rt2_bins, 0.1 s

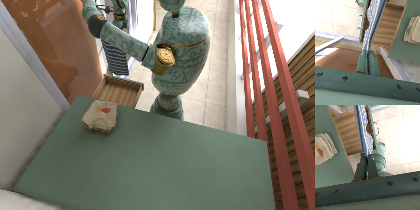R 361 8 1202, 11 0 -99, 0 -100 0, 5. L 495 6 1201, -10 -1 -99, 0 100 -1, 4. Base. Camera -74 850 1811, 11 -56 -82, -96 -27 5

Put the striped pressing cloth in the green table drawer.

0 128 128 121 128 128 128 255 128 128 121 128 129 128 255 128 128 128
